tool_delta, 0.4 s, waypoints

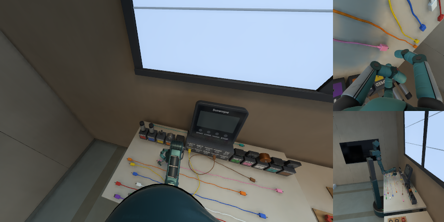R -30 785 305, -60 79 15, -76 -62 19, 37, tips 0 29 107, 22 13 153, -22 13 153. Base. Head -8 45. Camera 848, 0 71 70, 100 0 0

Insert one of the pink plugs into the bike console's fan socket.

R498470546500500499501t500500499i500500500m499500500 B500500500
